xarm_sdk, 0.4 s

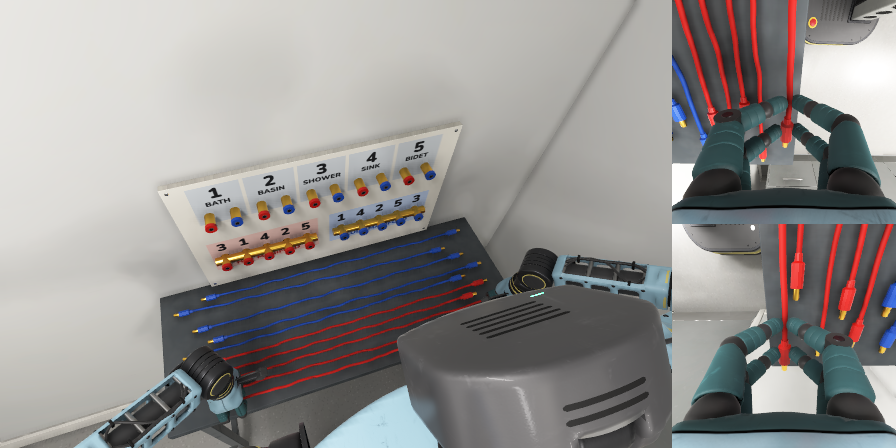R 295 -368 54, 0 0 -100, 100 1 0, 2, tips 19 -8 132, 19 10 132, -19 12 131, -19 -11 131. L 288 300 53, 0 0 -100, -100 -2 0, 2, tips 19 14 129, 19 -4 126, -19 -9 127, -19 15 130. Base. Camera 53 144 970, 55 -18 -82, -29 -96 1
right.set_servo_cartesian([294.6, -368.1, 53.8, -179.9, 0.1, 90.3])
right.set_gripper_position(19)
right.move_thumb(18.5, -8.2, 131.8)
right.move_index(18.6, 10.5, 131.9)
right.move_middle(-18.6, 12.4, 130.9)
right.move_ring(-18.6, -11.0, 130.5)
left.set_servo_cartesian([287.5, 299.6, 53.5, -180.0, -0.2, -88.9])
left.set_gripper_position(15)
left.move_thumb(18.7, 14.3, 129.2)
left.move_index(18.6, -3.9, 125.6)
left.move_middle(-18.6, -8.8, 127.3)
left.move_ring(-18.6, 15.3, 130.2)
base.move(0.0, 0.0, 0.0)

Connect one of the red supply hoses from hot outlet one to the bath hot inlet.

right.set_servo_cartesian([302.3, -348.9, 99.2, -179.8, 0.1, 101.4])
right.set_gripper_position(0)
right.move_thumb(18.5, 17.8, 116.2)
right.move_index(18.6, -26.1, 107.2)
right.move_middle(-18.6, -20.5, 110.2)
right.move_ring(-18.6, 21.6, 109.9)
left.set_servo_cartesian([296.6, 291.1, 81.8, -180.1, -0.1, -99.6])
left.set_gripper_position(0)
left.move_thumb(18.7, -4.4, 120.1)
left.move_index(18.6, 14.2, 114.7)
left.move_middle(-18.6, 14.5, 114.0)
left.move_ring(-18.6, -17.6, 111.2)
base.move(0.3, 0.0, 0.0)
